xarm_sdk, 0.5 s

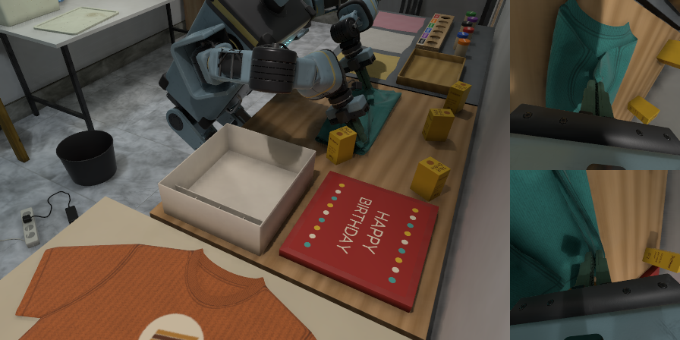R 525 -130 31, 58 -1 -82, 82 -1 58, 5. L 450 169 51, 54 -1 -84, 84 -1 54, 2. Base. Camera 714 -1099 683, -38 67 -64, 87 49 0
right.set_servo_cartesian([525.0, -129.6, 31.0, 144.8, 0.0, 89.1])
right.set_gripper_position(40)
left.set_servo_cartesian([449.9, 169.4, 50.8, 147.3, 0.0, 89.3])
left.set_gripper_position(19)
base.move(0.0, 0.0, 0.0)

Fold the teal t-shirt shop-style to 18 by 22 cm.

right.set_servo_cartesian([521.6, -130.0, 30.9, 144.6, 0.5, 89.1])
right.set_gripper_position(71)
left.set_servo_cartesian([444.8, 169.9, 38.8, 148.0, -0.2, 89.7])
left.set_gripper_position(127)
